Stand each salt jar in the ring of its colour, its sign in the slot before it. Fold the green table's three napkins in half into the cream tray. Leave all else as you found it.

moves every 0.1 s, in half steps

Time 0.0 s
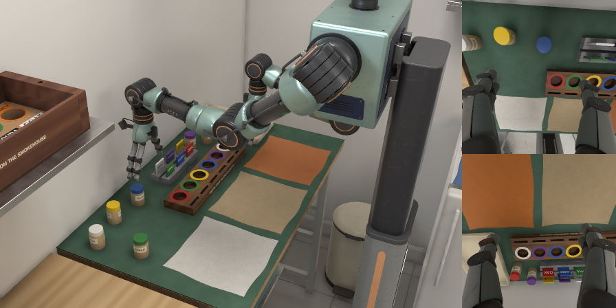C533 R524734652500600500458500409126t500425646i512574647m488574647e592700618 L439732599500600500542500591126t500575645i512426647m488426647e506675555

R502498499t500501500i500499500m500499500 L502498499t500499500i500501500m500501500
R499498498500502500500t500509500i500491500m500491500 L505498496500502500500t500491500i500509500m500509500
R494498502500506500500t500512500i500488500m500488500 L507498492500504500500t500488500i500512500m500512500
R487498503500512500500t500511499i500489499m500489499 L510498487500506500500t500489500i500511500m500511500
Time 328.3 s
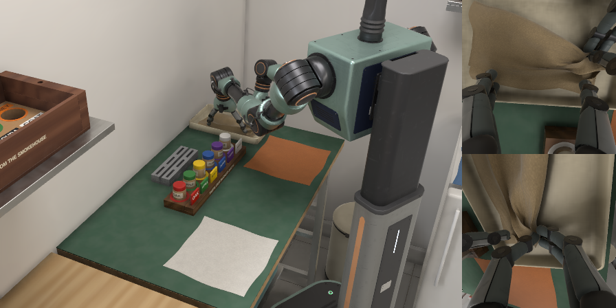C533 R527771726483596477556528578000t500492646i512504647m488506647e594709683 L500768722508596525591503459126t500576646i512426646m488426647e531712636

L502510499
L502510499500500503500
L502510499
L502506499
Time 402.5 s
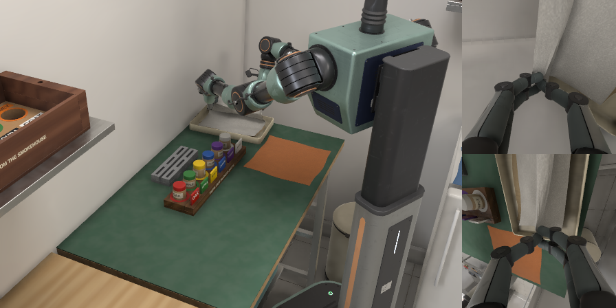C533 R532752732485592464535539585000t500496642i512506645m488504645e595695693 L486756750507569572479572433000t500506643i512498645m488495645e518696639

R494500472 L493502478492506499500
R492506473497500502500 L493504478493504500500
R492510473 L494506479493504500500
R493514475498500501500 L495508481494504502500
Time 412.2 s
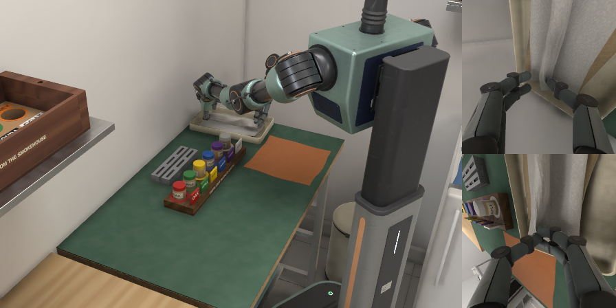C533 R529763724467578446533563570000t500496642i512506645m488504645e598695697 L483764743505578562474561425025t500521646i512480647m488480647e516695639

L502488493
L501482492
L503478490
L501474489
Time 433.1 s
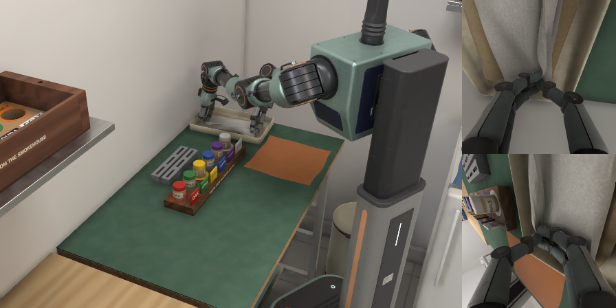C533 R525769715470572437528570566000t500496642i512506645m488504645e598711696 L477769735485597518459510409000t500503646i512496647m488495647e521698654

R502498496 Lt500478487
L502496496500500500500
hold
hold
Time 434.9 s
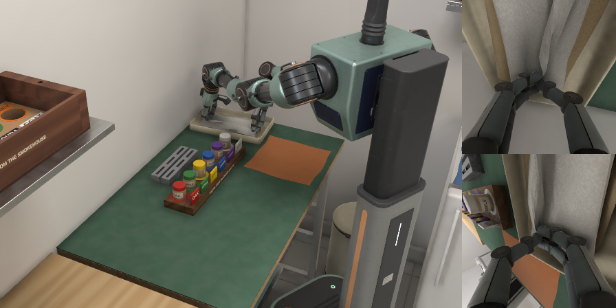C533 R526769718474575440529566569000t500496642i512506645m488504645e598709698 L480769740488596527461520410000t500503646i512496647m488495647e521700653

L502496496
hold
R502498496 L500496493
L497496490498500501500
R501498492498500501500 L496494485496500501500
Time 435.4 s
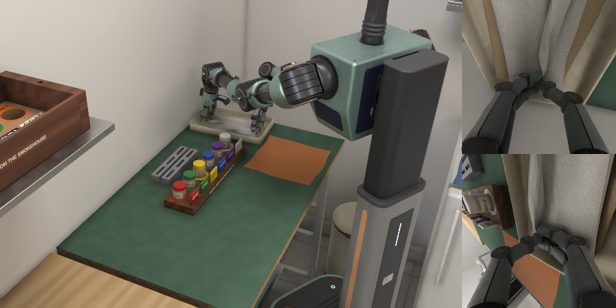C533 R526769717474575440529566569000t500496642i512506645m488504645e598709698 L479769740488596526460519410000t500503646i512496647m488495647e521700653

R500498490497500502500 L494494482494502502500
R500498490 L493494480492502503500
R500496493497502502500 L493496478491500502500
R498496491497502502500 L494496479491500502500
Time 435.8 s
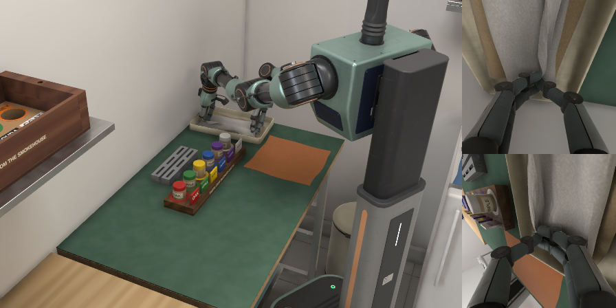C533 R525769716472573438529568568000t500496642i512506645m488504645e598709697 L478769736487597521460514410000t500503646i512496647m488495647e521700653

R501498492497502502500 L494498479491502502500
R501498492 L498498484494502502500
R502498493498500501500 L499496488497500502500
L501498492497500502500
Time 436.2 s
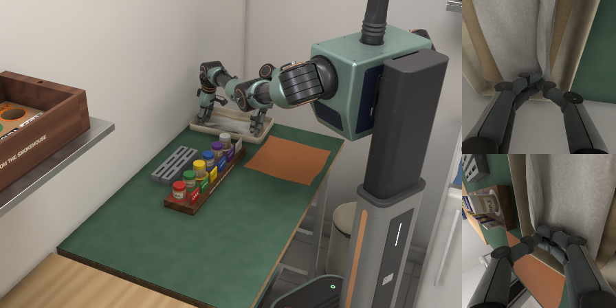C533 R525769715471572437528569567000t500496642i512506645m488504645e598710697 L476769734486597517459510409000t500503646i512496647m488495647e521700653

hold
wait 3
Lt500482489i500514492m500515492
Lt500499496i500499497m500500497
Lt500518500i500483500m500483500
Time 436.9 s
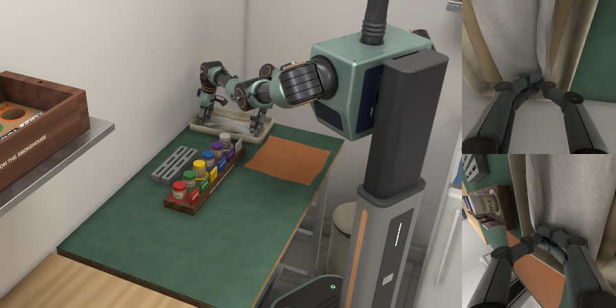C533 R525769715471572437528569566000t500496642i512506645m488504645e598710697 L476769734485597516459509409000t500504645i512495646m488495646e521700653

Lt500520500i500481500m500477500
L502496496t500524501i500478501m500478501
Lt500513500i500488500m500489500
Li500494500
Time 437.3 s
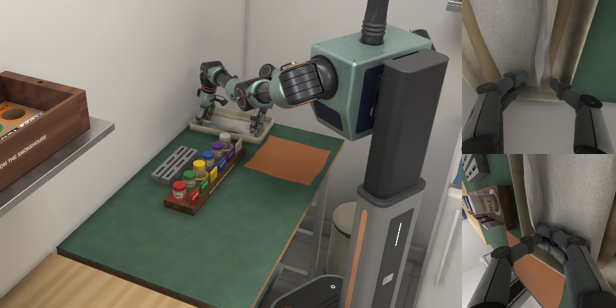C533 R525769715471572437528569566000t500496642i512506645m488504645e598710697 L476769734485597516459509409038t500528645i512473647m488472647e521700653

hold
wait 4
L502494496
L504488495
L506478495
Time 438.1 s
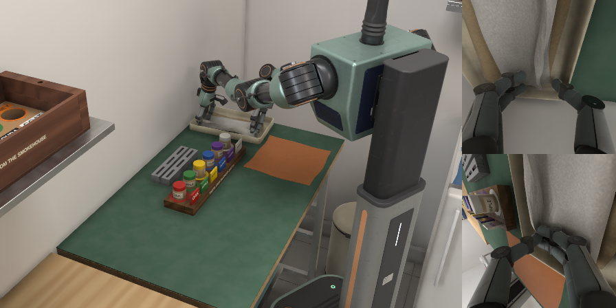C533 R525769715471572437528569566000t500496642i512506645m488504645e598710697 L476768733485597516459509409040t500529645i512472646m488472646e521700653

L508470494
L507464492
L506464491
L507468492
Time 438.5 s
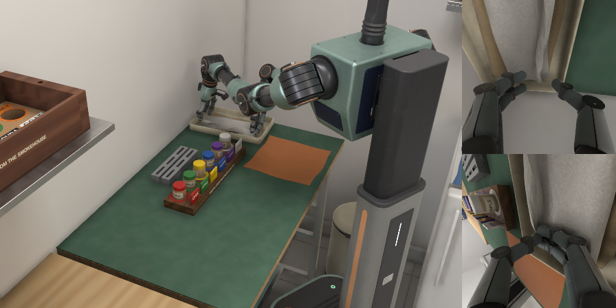C533 R525769715471572437528569566000t500496642i512506645m488504645e598710697 L477761732485597517459509409040t500529645i512472646m488472646e523704652

L505476494
L504484495
hold
hold
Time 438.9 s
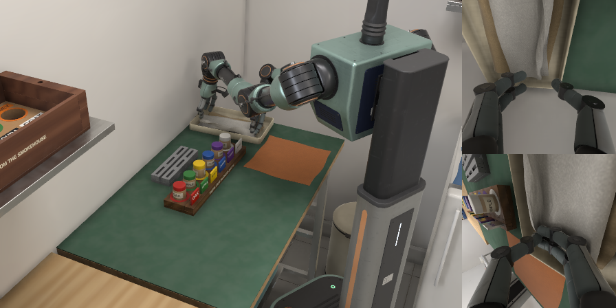C533 R525769715471572437528569566000t500496642i512506645m488504645e598710697 L478759732485597517459509409040t500529645i512472646m488472646e523704651

hold
hold
hold
L502498499
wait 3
Rt500513493i500487494m500489495 L506498498502496496500t500509500i500491500m500491500
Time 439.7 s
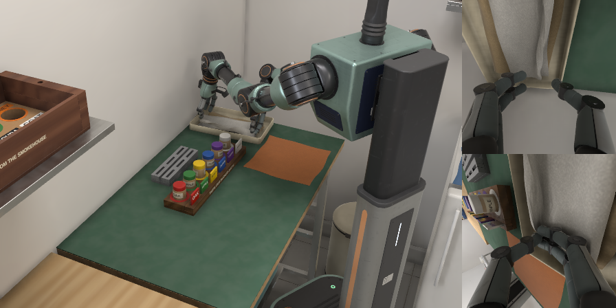C533 R525769715471572437528569566000t500496642i512506645m488504645e598710697 L478759732485598516459509409040t500529645i512472646m488472646e523704651

Rt500503498i500496497m500498498 L509498498502492493500t500517500i500483500m500483500
R503494498t500492502i500505500m500507501 L513498497504486489500t500524500i500476500m500476500
R503490498t500488503i500509501m500511502 L518496497505480486500t500527500i500474500m500474500
R503488498t500487504i500509502m500511502 L520496497505476484500t500518500i500480500m500480500
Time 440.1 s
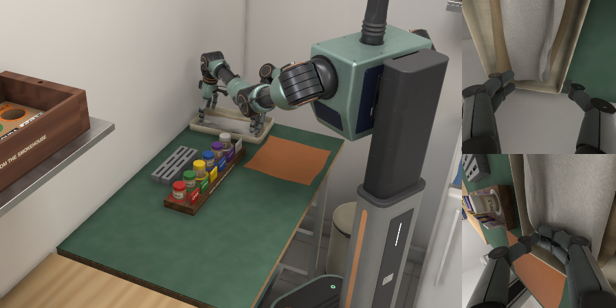C533 R525769715471572437528569566002t500490644i512510645m488510646e598710697 L480759732490598518468514406088t500553646i512448647m488448647e523704651

R502486499t500493502i500506501m500506501 L523496497505472481500t500512500
R503482500 L525498496506470478500
R505476504 L525498496507470477500
R508478507502500499500 L525498496509470478500
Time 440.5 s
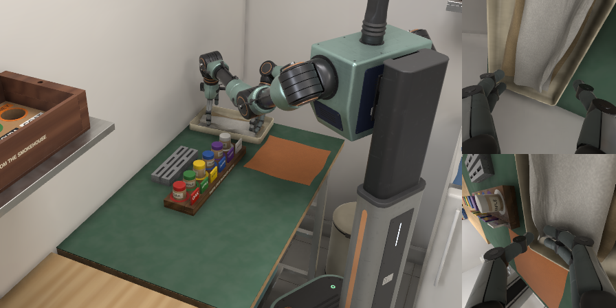C533 R525766716471572437528569566015t500483646i512515646m488515647e598711696 L485759732501598521490521403111t500565646i512437647m488437647e522706650

R507482510505500496500t500501500 L526496498507470480500t500499500
R507484512509500496500i500499500 L528498497506470478500t500499500
R507484512512500496500 L525496496506472478500
R508486514511500494500 L525498496507472480500
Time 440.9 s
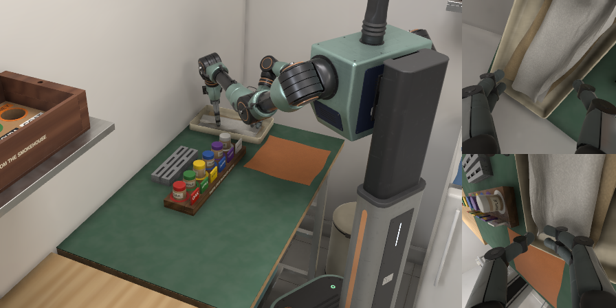C533 R526763718473576440530566569014t500484646i512515646m488515647e598711696 L490759732510596525512524404110t500565646i512437647m488437647e523709647

R509488516511502494500 L525498496507470480500
R510488520511502494500 L525498496507470477500
R511488521512500496500 L525498496507470477500
R511488524514500495500 L526498498506470478500
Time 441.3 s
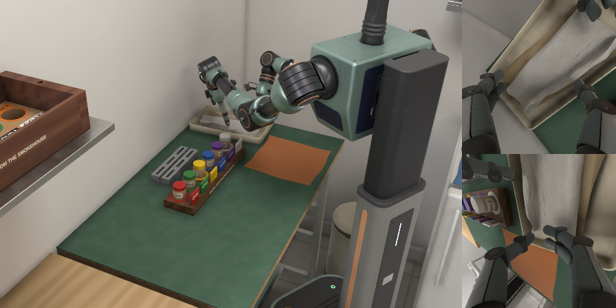C533 R528761722475581447533559574013t500484646i512515646m488515647e598711696 L494758732518593533535525410110t500565646i512437647m488437647e524714643

R512490526512500493500 L526498498507470480500
R512492529511500494500 L528498497507470480500
R513494530511500494500 L528498497507470480500
R513496530511502494500 L526498498506470478500
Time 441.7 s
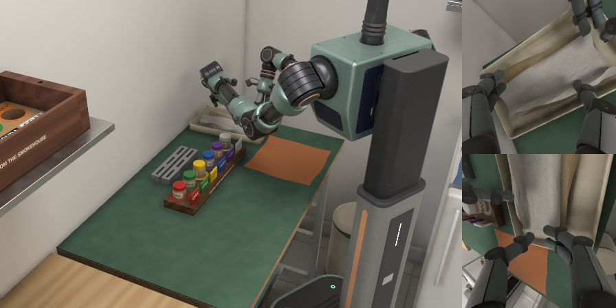C533 R531760729479586454536550579013t500484646i512515646m488515647e598709698 L500758732524587542560521423110t500565646i512437647m488437647e527719639

R513494530511502494500 L526500498507470477500
R511496524508500497500 L525500496509470478500
R509498516506500498500 L525498496507472480500
R505498506 L523498497505476481500
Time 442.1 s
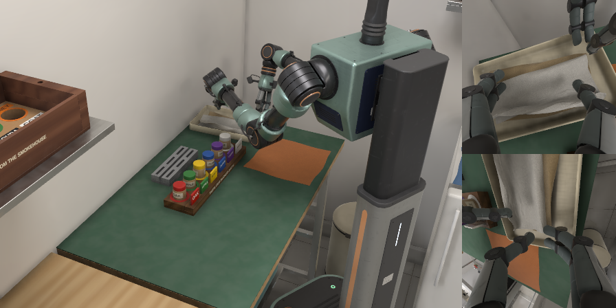C533 R533760734482589459537545581013t500484646i512515646m488515647e598708700 L505758732527581552577514438110t500565646i512437647m488437647e531724634

L522498499505478484500
L516498498504482489500
L510498497504488492500
L506498498502494496500
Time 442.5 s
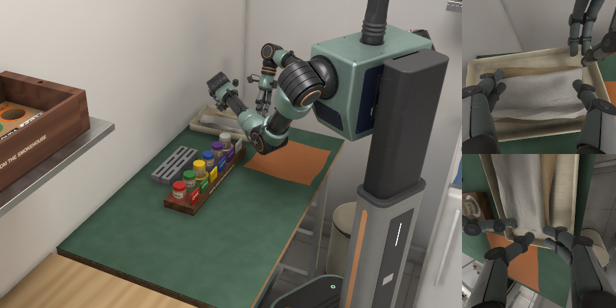C533 R533760735482590460538544581013t500484646i512515646m488515647e598708700 L508758732527577557585508449110t500565646i512437647m488437647e534727631

hold
hold
hold
B499503503
B495512511
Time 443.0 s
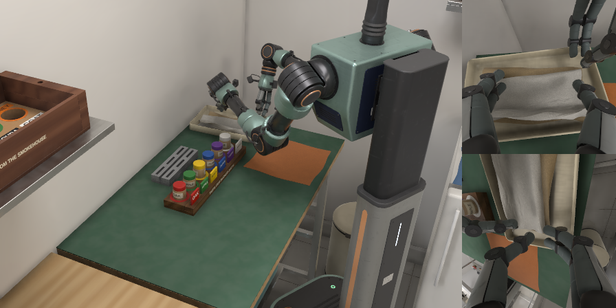C533 R532760735482590460538544581013t500484646i512515646m488515647e598708699 L508758731527577558586507450110t500565646i512437647m488437647e534728631

B492520519
B492519518
hold
hold
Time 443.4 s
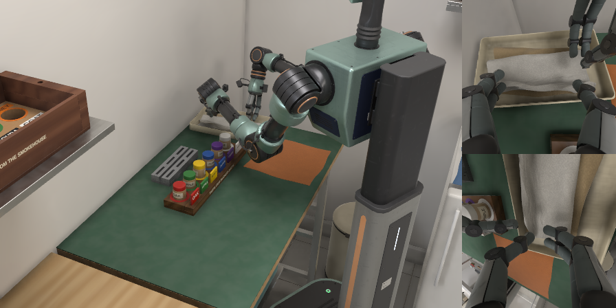C533 R522759723484590460534544583013t500484646i512515646m488515647e590708693 L498758719525576560588507454110t500565646i512437647m488437647e530728621

hold
hold
R502496499
hold
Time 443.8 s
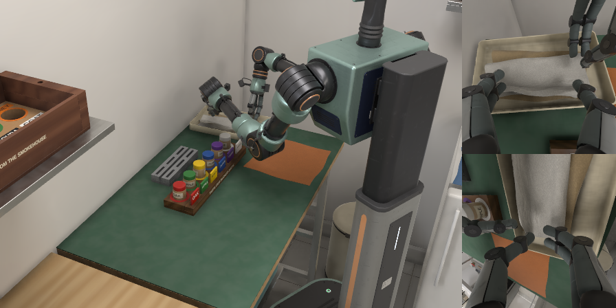C533 R524760727483590459534545583013t500484646i512515646m488515647e591707694 L500758723525577559588507454110t500565646i512437647m488437647e530727622

hold
hold
hold
hold
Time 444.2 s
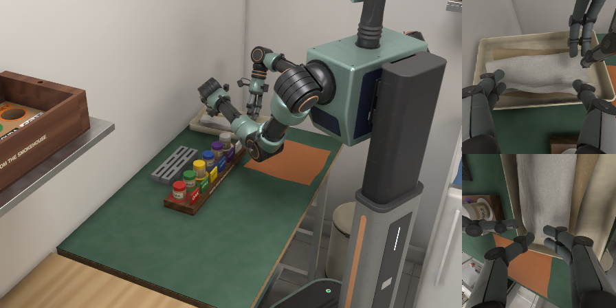C533 R523759726483590459534544583013t500484646i512515646m488515647e590708693 L500758721525577559588507454110t500565646i512437647m488437647e530728622

L503500498
L504504492500502500500
L506508491498502501500
L506512491498504501500
